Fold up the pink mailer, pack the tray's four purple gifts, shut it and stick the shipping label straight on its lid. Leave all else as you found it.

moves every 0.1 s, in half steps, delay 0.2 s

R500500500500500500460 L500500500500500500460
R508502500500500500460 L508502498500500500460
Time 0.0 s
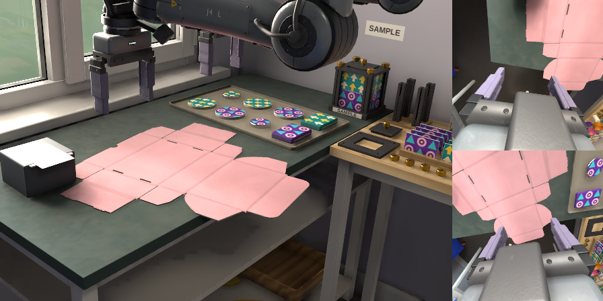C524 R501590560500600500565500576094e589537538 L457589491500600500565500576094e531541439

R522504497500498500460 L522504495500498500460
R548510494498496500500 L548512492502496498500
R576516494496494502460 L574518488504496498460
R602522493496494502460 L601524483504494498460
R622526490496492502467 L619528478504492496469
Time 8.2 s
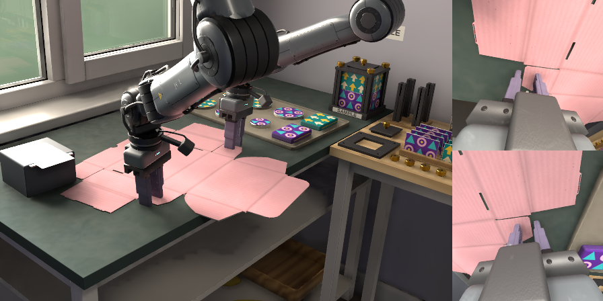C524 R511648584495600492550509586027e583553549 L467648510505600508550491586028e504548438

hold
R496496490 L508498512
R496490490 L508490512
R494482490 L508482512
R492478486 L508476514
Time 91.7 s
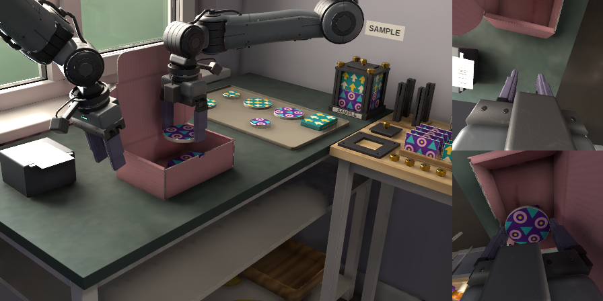C524 R477625541500600500424500564089e560559564 L448621497516597520577500436040e416516419

R475574475
R494578494
R500568500
R502550502
R500530502
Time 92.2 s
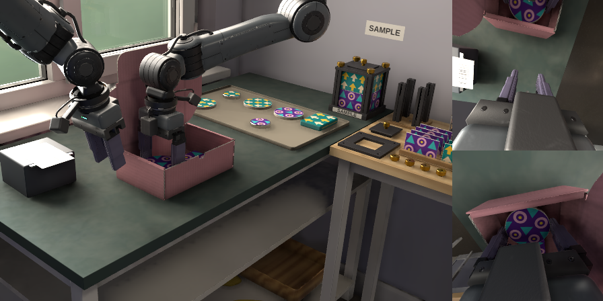C524 R470643533500600500423500564089e545559569 L448621497516597520577500436040e416516419

R500514500
hold
hold
R500500500500500500510
hold
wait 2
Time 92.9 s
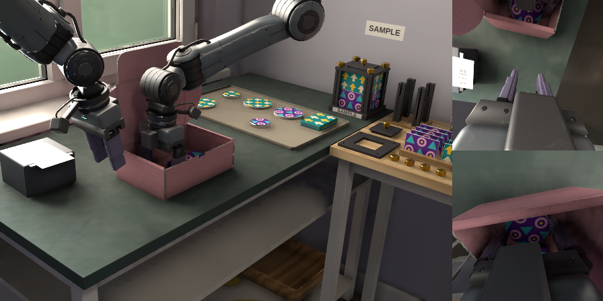C524 R470647533500600500423500564089e544558570 L448621497516597520577500436040e416516419

R500498500
R500486500
R500470500
R502444500
R504422502
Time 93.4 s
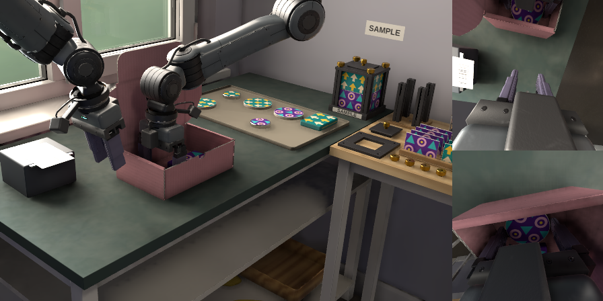C524 R470645533500600500423500564094e545559570 L448621497516597520577500436040e416516419

R519414519
R537422541
R564456570
R585486591
R595500603
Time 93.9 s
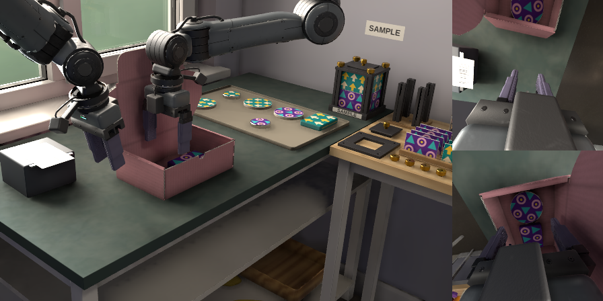C524 R475625539499600500424500564094e562559564 L448621497517597520577500436040e416516419

R595502603
R591502599
R589500599
R589502603
R587504605
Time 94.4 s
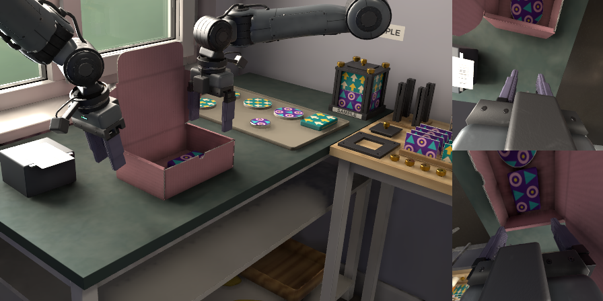C524 R501624567500600500423500564094e586553559 L448621497517597520577500436040e416516419

R581506607e503496474
R578510612e490504496
R574512618
R570514616
R568514618
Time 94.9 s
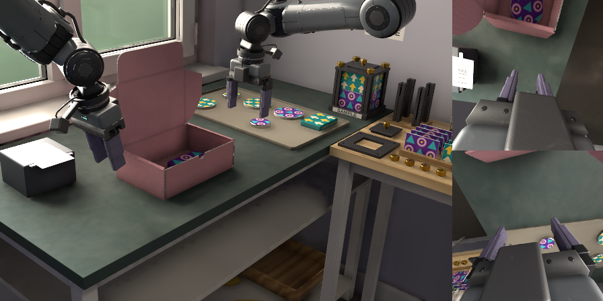C524 R524626597500600500423500564094e588552554 L448621497516597520577500436040e416516419

R570514618
R570514618e512490572
R570512614e508488570
R559510600
R551510584
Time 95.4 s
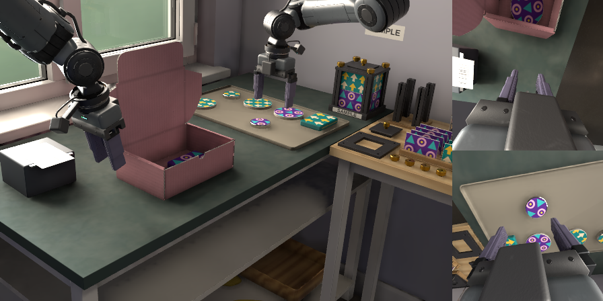C524 R543630630500600500423500564094e590550574 L448621497516597520577500436040e416516419

R536508559
R521504533
R508502514
hold
hold
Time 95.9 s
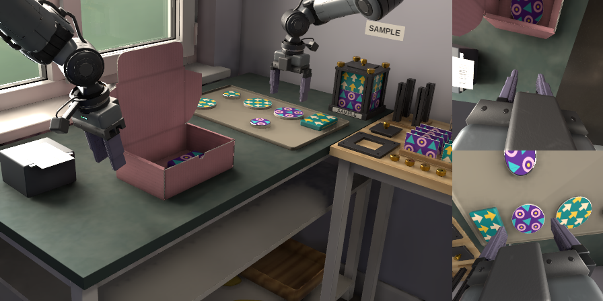C524 R553632647500600500423500564094e591547584 L448621497516597520577500436040e416516419

R502510502504500504500
R504522504506500508500
R510536504510500512500
R510546506513500516500
R508546504510500512500e505502480
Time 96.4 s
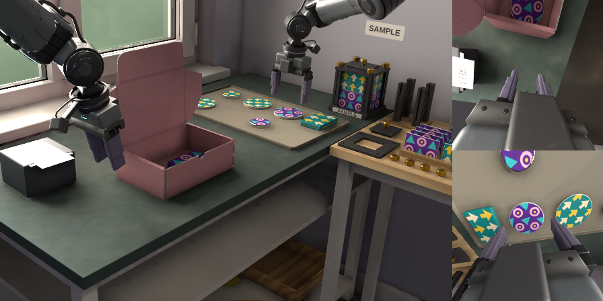C524 R554636648496600503424495564094e594546581 L448621497516597520577500436040e416516419

R502536504
R494520504
R490506508500500498500
R490504508496500494500
R494508504490500490500
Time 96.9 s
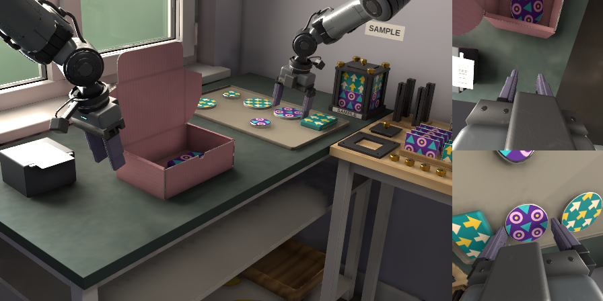C524 R555645649489599509424486564094e594547580 L448621497516597520577500436040e416516419

R498510502488500486500
R500508500490500486500
R500504500494500492500
hold
hold
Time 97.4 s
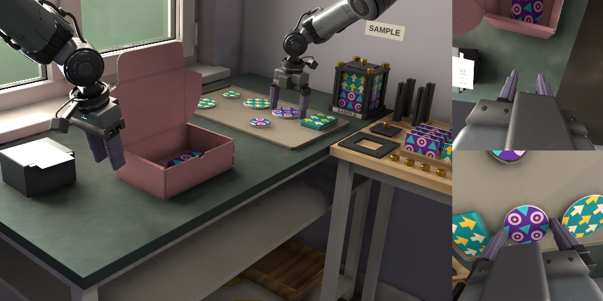C524 R554647650499600500423499564094e587548587 L448621497516597520577500436040e416516419

R500500500500500500494
R500500500
hold
hold
hold
R500500500500500500494
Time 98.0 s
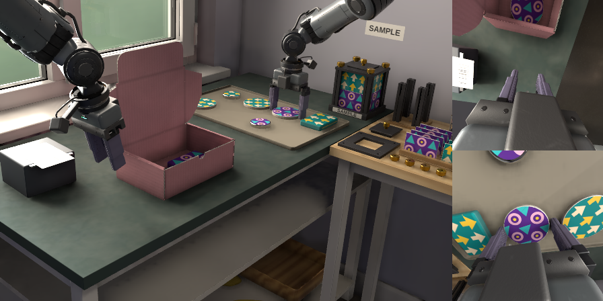C524 R554647650500600500423500564089e587548587 L448621497516597520577500436040e416516419

hold
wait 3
R500486500
R500470498
R496446492
R487430480
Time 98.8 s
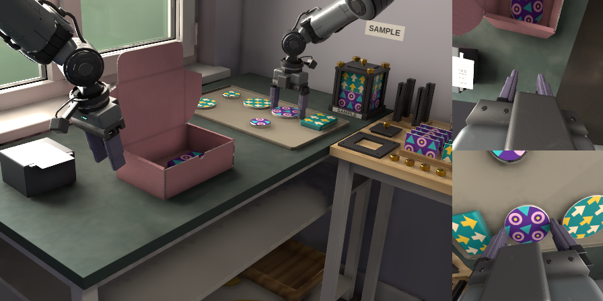C524 R554645650500600500423500564089e588547587 L448621497516597520577500436040e416516419

R470438447e497514454
R449458414e488522432
R436476392e488522424
R434484388e486518424
R434488388e486514424
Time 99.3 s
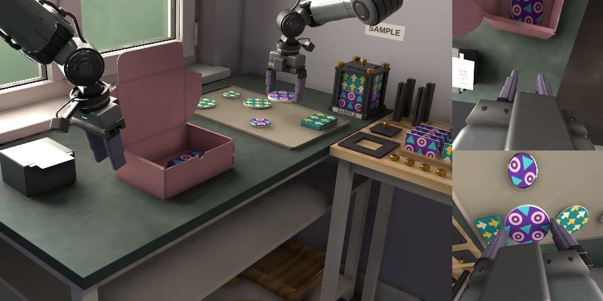C524 R545630636500600500423500564089e588551572 L448621497516597520577500436040e416516419

R434488386e486508424
R434488386e490502430 L500500500
R434488388e502496442
R432488390e513490462
R431490394e520490489
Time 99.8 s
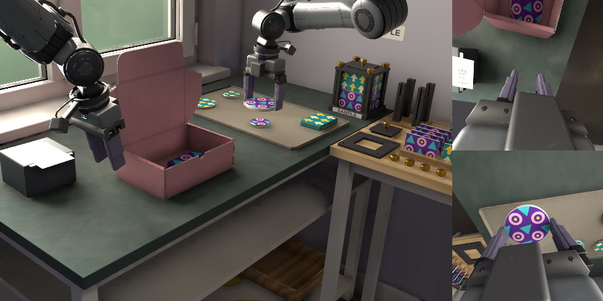C524 R527626604500600500424500564089e586552553 L448621497516597520577500436040e416516419

R427492398
R425494400
R421496404
R419498407
R417500409
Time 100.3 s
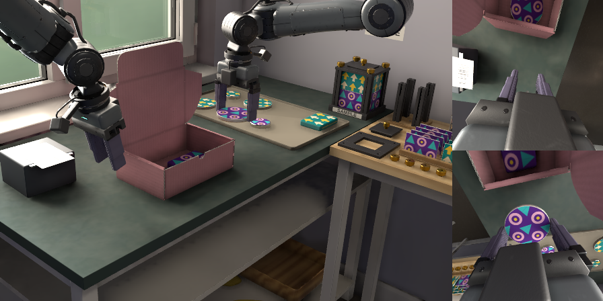C524 R507624575500600500424500565089e587552558 L448621497516597520577500436040e417516419

R417500409
R417500409
R419500411
R419502411
R423510416
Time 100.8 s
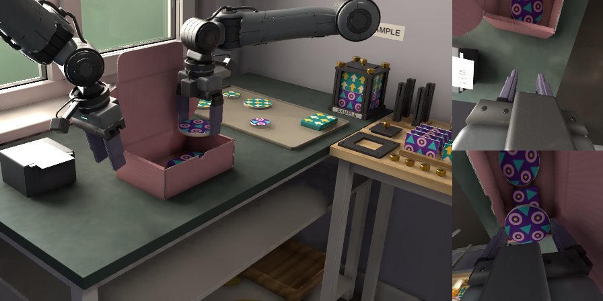C524 R485624550500600500423500564089e567558564 L448621497516597520577500436040e417516419

R444540440
R469568467
R490576490
R498568498
R502548500
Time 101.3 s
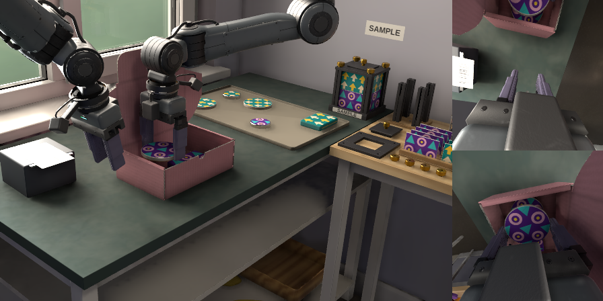C524 R470635533500600501423500564089e548559568 L448621497516597520577500436040e417516419

R502528500
R502514502
R500504502
hold
hold
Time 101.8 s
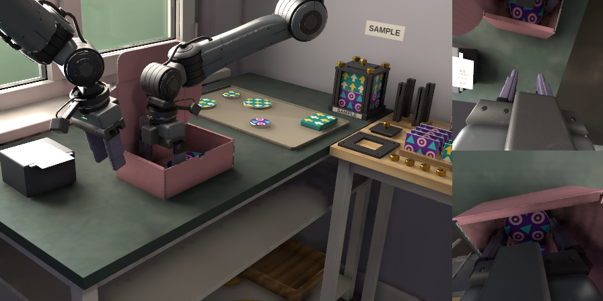C524 R470645534500600500423500564089e545559570 L448621497516597520577500436040e417516419

R500500500500500500510
hold
hold
R500498500
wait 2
R500498500
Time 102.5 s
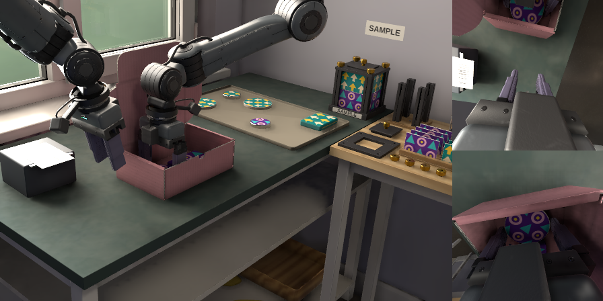C524 R470645534500600500423500564094e545559570 L448621497516597520577500436040e416516419

R500488500
R500472498
R500446500
R504424504
R525424523
R548436550
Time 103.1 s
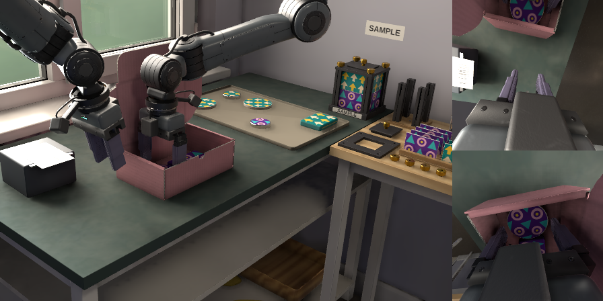C524 R470635534500600500423500564094e550559567 L448621497516597520577500436040e416516419

R571464578
R585488593
R591500599
R591502599
R591502597
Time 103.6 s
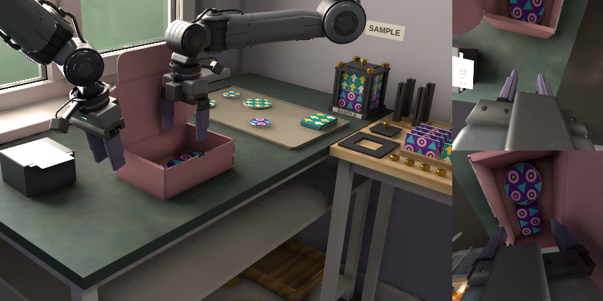C524 R486624552500600500423500564094e575557563 L448621497517597520577500436040e416516419

R589502599
R585504603
R577506608
R570510612
R562516618e478510507
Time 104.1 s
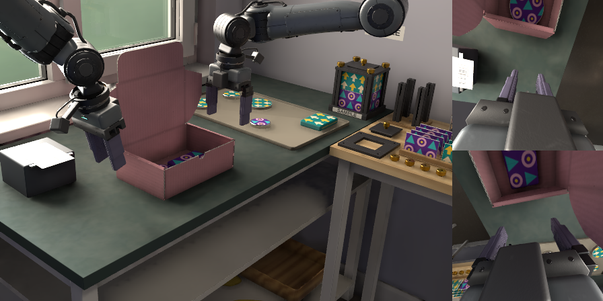C524 R511625580500600499423500564094e589551553 L449621497517597520577500436040e416516419

R552520620e477514543
R546522623e482512563
R539520607e490506564
R533516587e498500558
R524512561
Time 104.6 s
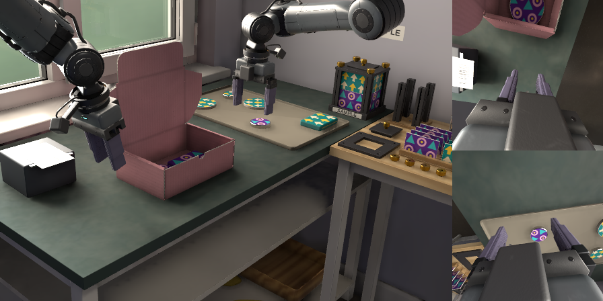C524 R526630612500600499423500564094e583554563 L448621497516597520577500436040e416516419

R513506536
R505502516
hold
hold
hold
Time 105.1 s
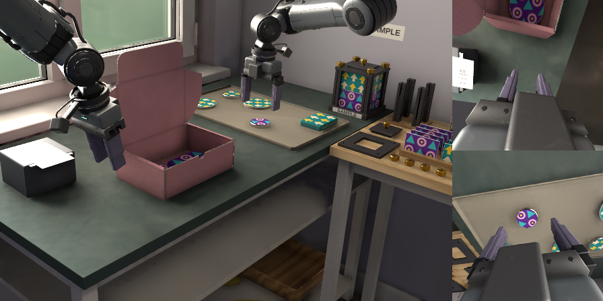C524 R530632624500600500423500564094e583553570 L448621497516597520577500436040e416516419

R502510500500500500494
R502522502
R502536504
R502546506
R502546504500500500494
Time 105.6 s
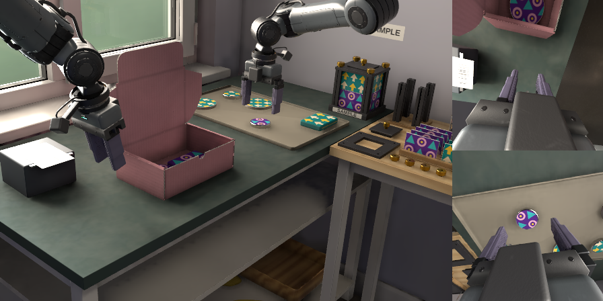C524 R531637625500600499423500564088e585552571 L448621497516597520577500436040e416516419

R502536502
R500526500502500500497
R500520500
R502512500
hold
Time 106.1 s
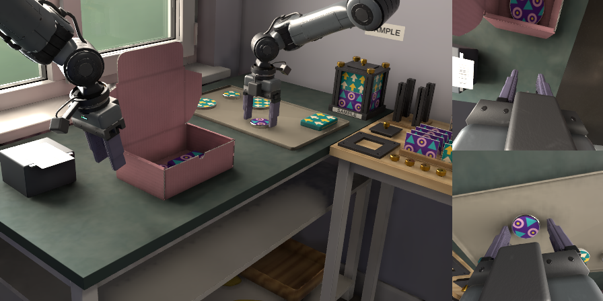C524 R531646625500600500423500564079e587551575 L448621497516597520577500436040e416516419

hold
R500500500500500500494
hold
R500500500500500500494
hold
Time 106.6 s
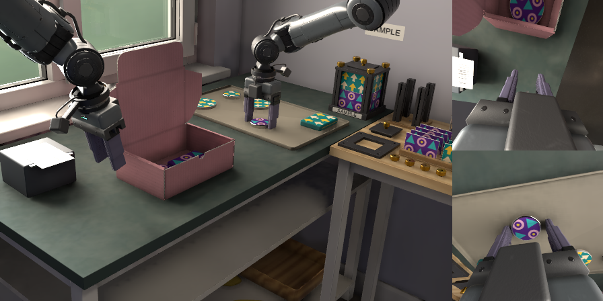C524 R531647625500600500424500564073e587551575 L448621497516597520577500436040e416516419

R500500500500500500494
hold
R500500500500500500494
hold
hold
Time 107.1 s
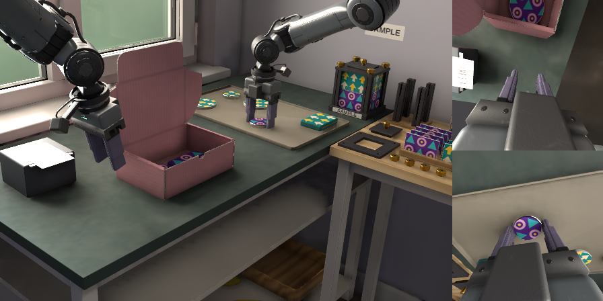C524 R531647625500600500424500564059e587551575 L448621497516597520577500436040e416516419

hold
R500488500500500500494
R498472498
R496448492e493506474
R491430480e485512458
R480436449
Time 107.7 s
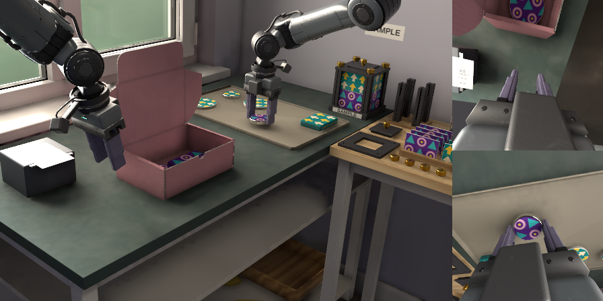C524 R531640625500600500424500564059e587552572 L448621497516597520577500436040e416516419

R469450415
R461466393
R454476385
R450480386
R446482388
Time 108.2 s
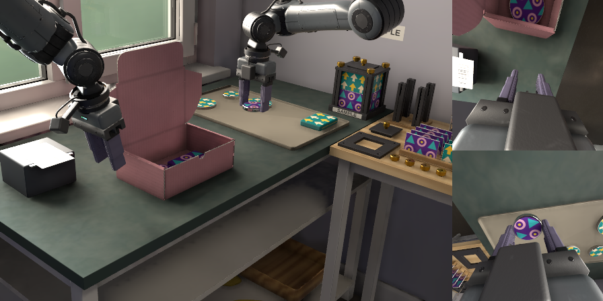C524 R522627602500600500423500564059e585553555 L448621497516597520577500436040e416516419

R439488394
R431492400
R425496406
R421498410
R419500415
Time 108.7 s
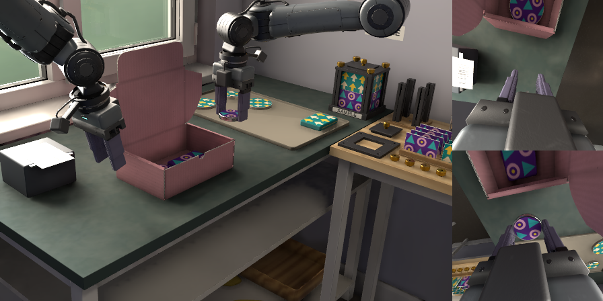C524 R505624573501600501424500565059e587553558 L448621497516597520577500436040e416516419

R421506418
R440534436498500502500
R463560459
R485570484
R496564496
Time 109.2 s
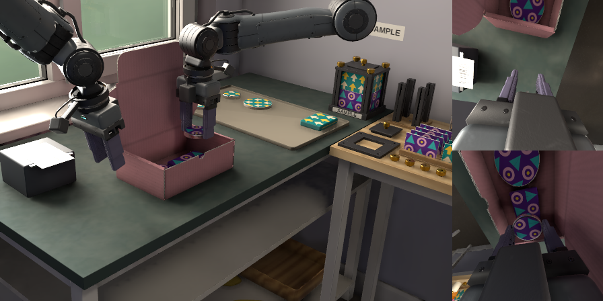C524 R487631554500600500424500565059e571557570 L448621497516597520577500436040e416516419

R500546500
R502528502
R500512502
R500504500
hold
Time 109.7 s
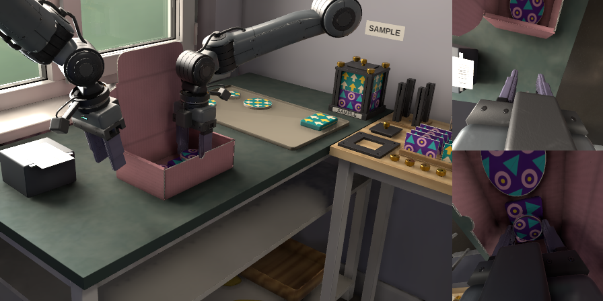C524 R487642553500600500424500565059e566557577 L448621497516597520577500436040e416516419

hold
R500498500500500500512
hold
hold
hold
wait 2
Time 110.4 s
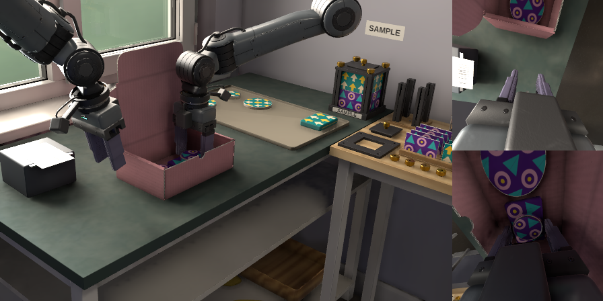C524 R487642553500600500424500565071e566557577 L448621497516597520577500436040e416516419

R500498500
R500486500
R500466500
R500440500
R500424500
R502436500
R502456502
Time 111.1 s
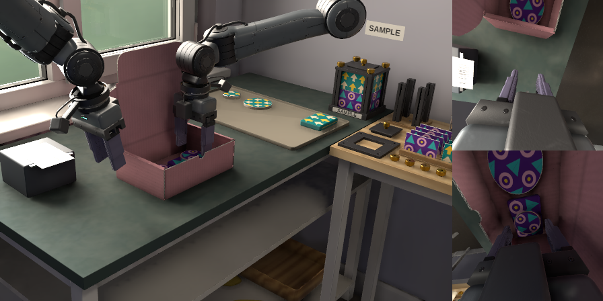C524 R487632553499600500424500565071e571557569 L448621497516597520577500436040e416516419

R500478502
hold
hold
hold
B499500500
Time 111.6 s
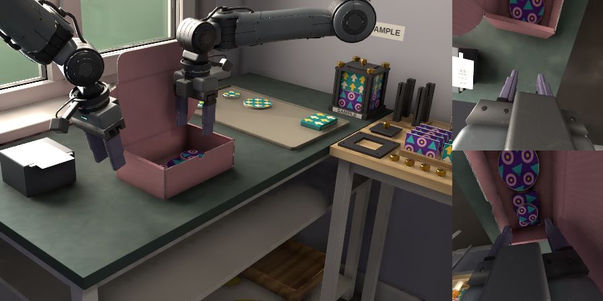C524 R487624553500600500424500565071e572557563 L448621497516597520577500436040e416516419

B493500500
B480500501
B466500501
B454500501
B446499501
B442499501
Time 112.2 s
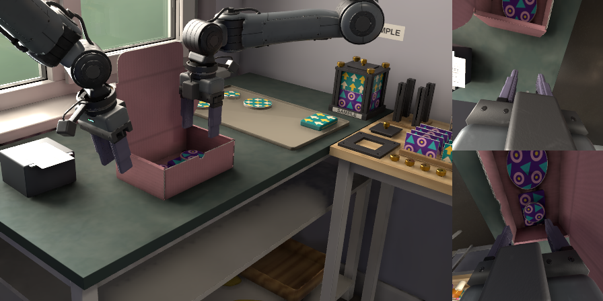C524 R495624547500600500423500564071e582557554 L456621490516597520577500436040e427516410

B442500502
B445500502
B451500501
B460500501
B472500501
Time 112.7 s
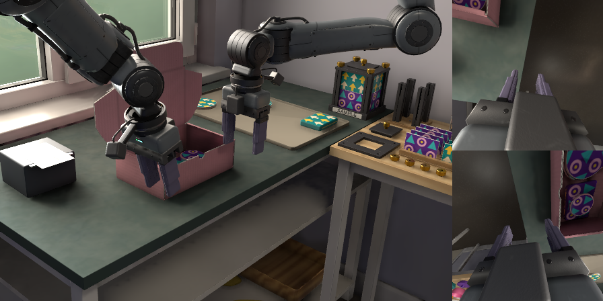C524 R519624526500600500423500564071e606557535 L481621469516597520577500437040e451516390

B486500500
hold
hold
hold
hold
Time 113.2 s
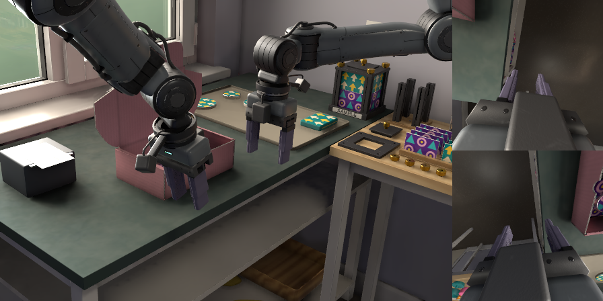C524 R526624519500600500423500564071e612557530 L489621463516597521578501437040e457516385

hold
hold
hold
hold
Re512496500
hold
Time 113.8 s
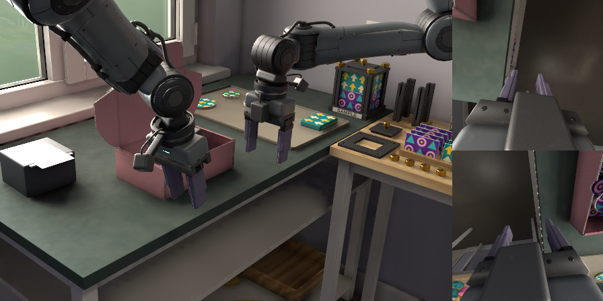C524 R526624519500600500423500564071e612557530 L489621463516597520578500437040e457516385

Re514496500
hold
hold
Re508498504
R498500502500500500469
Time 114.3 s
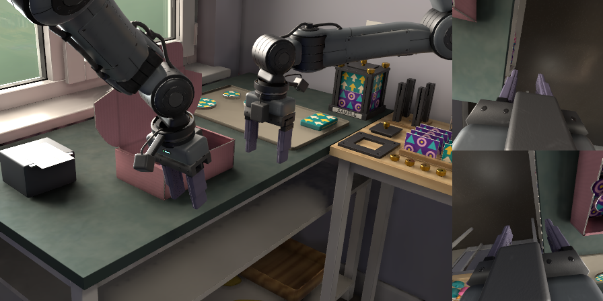C524 R526624519500600500423500564071e614557530 L489621463516597520578500437040e457516385

R498496506 L494498506502500498500
R491488518498500502500 L487492516504500496500
R481476537496500504500 L469486531506500494500
R476464555496500504500 L457480545510500490500
R464452577494500504500e464506447 L440470566516500487500
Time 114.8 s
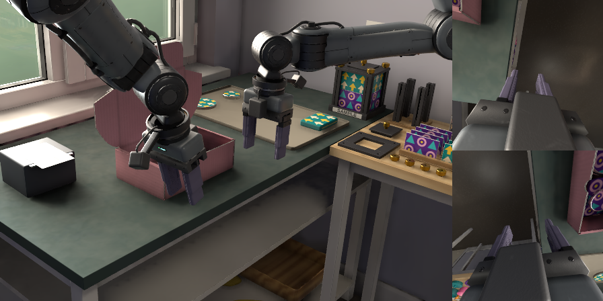C524 R524621524498600498423500564059e615556525 L485619467519595523578500437040e456516386

R457442593492502504500e438506442 L427462582519502483500
R455436601492502506500e414506449 L419458589519502481500
R453434606492500506500e397506471 L415456593521500479500
R453432608490500506500e390504500 L417458593521500479500
R451432606490500506500e395500531 L415458593519500481500
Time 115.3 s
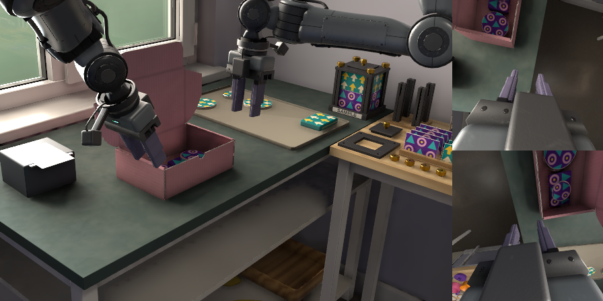C524 R513606549493599490423501564040e596558511 L465609489534586539577499436040e450517395

R447440604492500504500e406498563 L415462591517500483500
R441448602494502504500e413494581 L417470587516500487500
R431466592e421486583 L418482579510500492500
R424486578e424478576 L422494571
R436510556500500500500e442480554 L448510560
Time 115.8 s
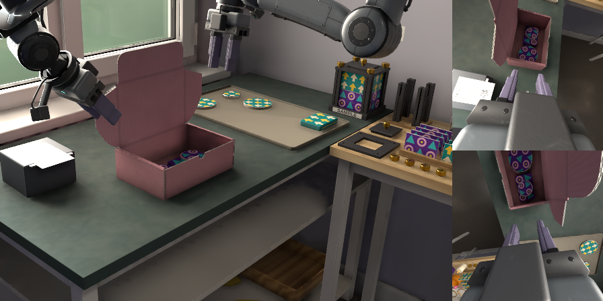C524 R495591579489598483424503565040e569556527 L439600515546573551576497436040e443520417

R455532531e465486531 L480528549
R476546507 L505540536
R490550496 L517538527
R494542492 L519530519
R498532492500500502460 L514522514500500502460
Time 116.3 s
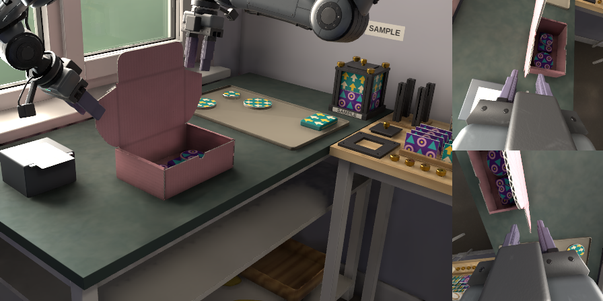C524 R486599584489598482424503565040e560553535 L436607526546573551576497436040e443522436

R498518496 L506514508
L502506502500500500500
L500500500
hold
hold
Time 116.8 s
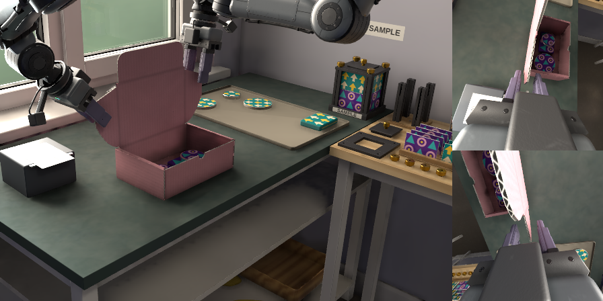C524 R485604583488598482424502565026e560553534 L438610528545573551576498435014e444524438

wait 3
R500500498500500498500
hold
hold
R502500498502508500500 L504500498500490500500
R506500496502520500500 L508502494500478502500
